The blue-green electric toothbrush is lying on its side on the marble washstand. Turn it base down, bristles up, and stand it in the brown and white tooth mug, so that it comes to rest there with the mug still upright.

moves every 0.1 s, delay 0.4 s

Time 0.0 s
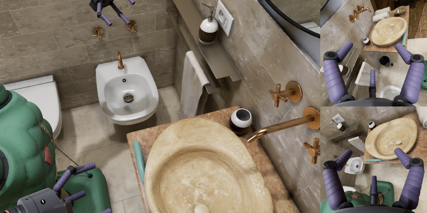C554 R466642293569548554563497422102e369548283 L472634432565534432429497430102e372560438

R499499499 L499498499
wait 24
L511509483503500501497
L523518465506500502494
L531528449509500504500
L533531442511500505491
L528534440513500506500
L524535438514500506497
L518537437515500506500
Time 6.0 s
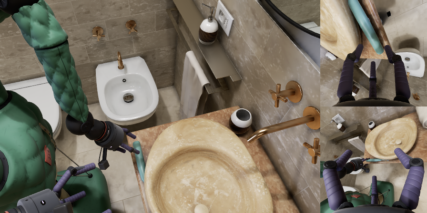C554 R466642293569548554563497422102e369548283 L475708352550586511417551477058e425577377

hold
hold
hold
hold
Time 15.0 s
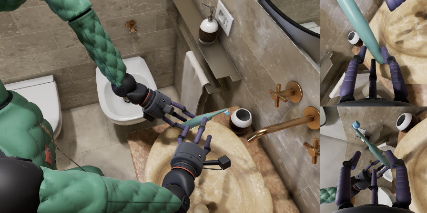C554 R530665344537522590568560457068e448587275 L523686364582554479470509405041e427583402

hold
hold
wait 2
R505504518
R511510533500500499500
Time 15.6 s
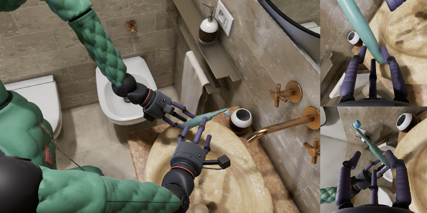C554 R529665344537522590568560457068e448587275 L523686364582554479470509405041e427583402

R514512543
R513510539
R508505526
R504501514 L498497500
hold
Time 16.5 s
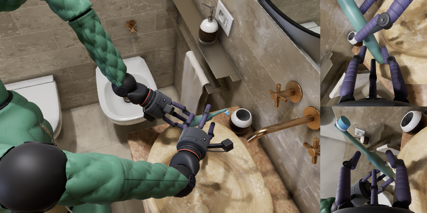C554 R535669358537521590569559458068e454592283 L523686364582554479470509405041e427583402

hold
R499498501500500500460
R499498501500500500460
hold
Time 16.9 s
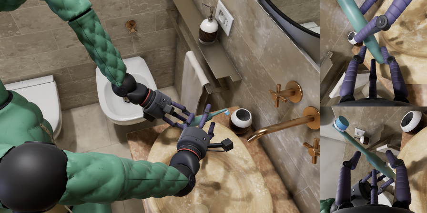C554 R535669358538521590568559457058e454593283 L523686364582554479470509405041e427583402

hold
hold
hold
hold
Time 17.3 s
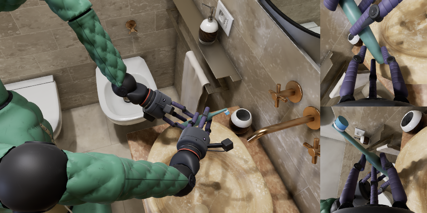C554 R535669358537522590568559458036e454593283 L523686364582553479470509405041e427583402

L498498500500500500520
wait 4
L499499501
R506496504498502497500 L493495503500500500516
R518494511495507493500 L481487506
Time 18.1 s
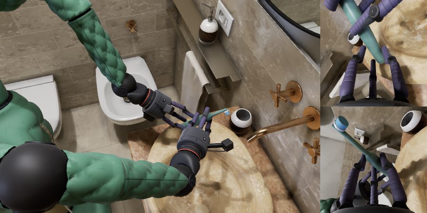C554 R535669358537522590568559457036e454593283 L523686364582554479470509405061e427583402

R531493518492510489500 L468478509500500500534
R538492524489513486500 L457471512
R542492525488514485500 L453468512
R543492526488515485500 L454469512
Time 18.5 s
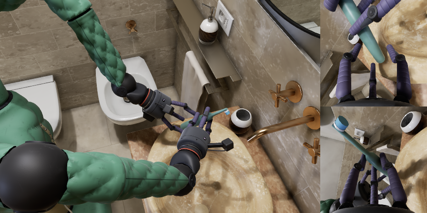C554 R537669359540522589569557455036e454593284 L521685364582554479470509405077e426582402

R545493527488515485500 L462475509
R547495528488515485500 L476484506
R549496529488515485500
R551497529488515485500
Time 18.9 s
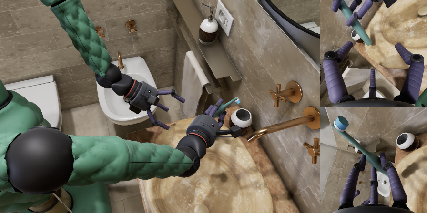C554 R551667367557525579569538438036e455594292 L507676368582554479470509405102e416572406

R548498529489514486500
R543498526491512488500
R531499520493510491500
R518499512
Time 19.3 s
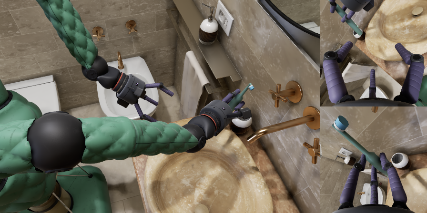C554 R565667375570524567564521426036e457601303 L502673369582554479470509405102e411568408

hold
hold
hold
hold
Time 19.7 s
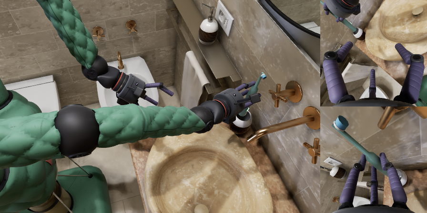C554 R577667382579522557557508418036e459611313 L502673369582554479470509405102e411568408

L499498500
hold
hold
R499497499500500499500
L498498499
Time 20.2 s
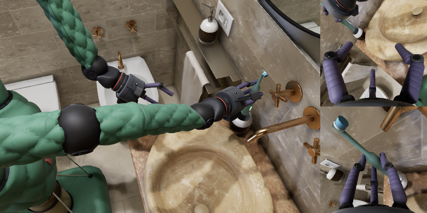C554 R577667382580521556556507417036e459612314 L502673369582554479470509405102e411568408

hold
hold
L499498500
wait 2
R498506500
R498515501500500501500
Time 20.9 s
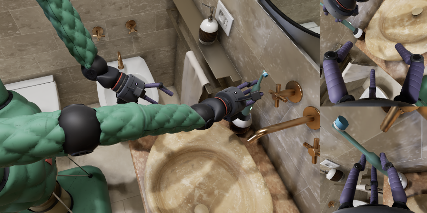C554 R577667382580521556556507417036e459613313 L502673369582554479470509405102e410567408

R498528501
R498538500
R498545500
R498546500
R499539500
R498531500
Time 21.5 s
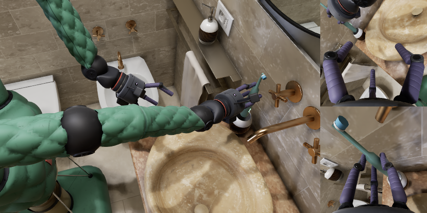C554 R577672382580521556556507417036e460617314 L502673369582554479470509405102e410567408

R498522499
R498516500
R499509500
R498507500
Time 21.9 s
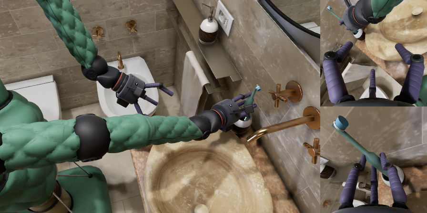C554 R577686382580521556556507418036e461627316 L502673369582554479470509405102e410567408

hold
hold
hold
hold
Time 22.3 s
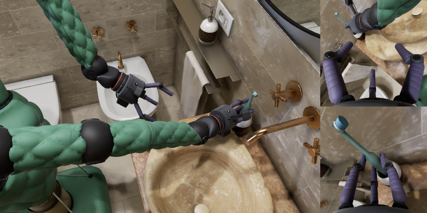C554 R577692382580521556556507417036e462631316 L502673369582554479470509405102e410567408

R499498500500500500510
R499497500500500500509
hold
hold
hold
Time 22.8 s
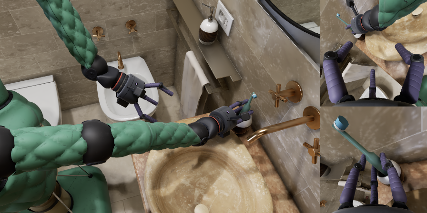C554 R577693382580521556556507417036e462632316 L502673369582554479470509405102e410567408

R498498501500500500510
R498496500
R497493500500500500512
R492490496
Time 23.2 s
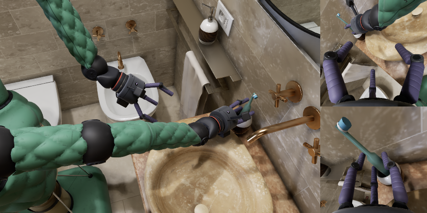C554 R577693382580521556556507417045e462632316 L502673369582554479470509405102e410567408

R485488491500500500504
R475486483
R466483477500500499540
R457478470
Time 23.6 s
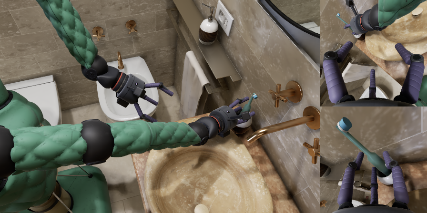C554 R577692382580521556556507417057e462630316 L502673369582554479470509405102e410567408

R450474466
R449472465
R453473469
R467481478
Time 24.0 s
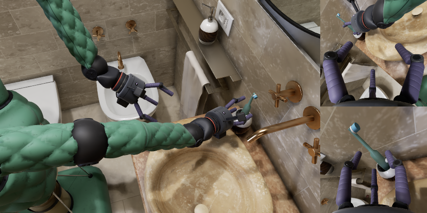C554 R570688377580521556556507417077e457620310 L502673369582554479470509405102e410567408

R481489488
hold
hold
hold
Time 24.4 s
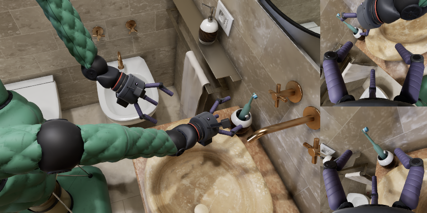C554 R555680367580521556556507417102e449607301 L502673369582554479470509405102e411567408

hold
hold
hold
hold
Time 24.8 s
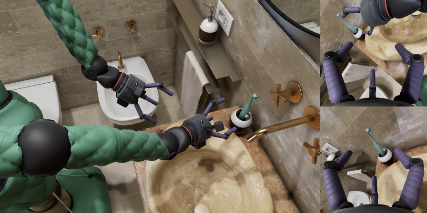C554 R552679365580521556556507417102e448605300 L502673369582554479470509405102e411568408

hold
hold
hold
hold
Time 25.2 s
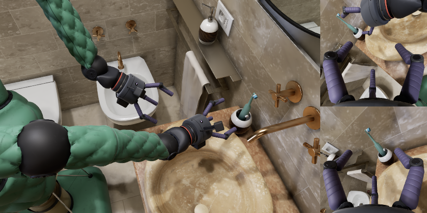C554 R552679365580521556556507417102e448605300 L502673369582554479470509405102e411567408

hold
hold
hold
hold
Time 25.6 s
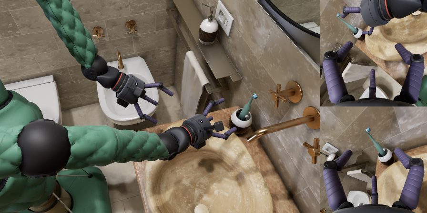C554 R552679365580521556556507417102e448605300 L502673369582554479470509405102e411567408

done
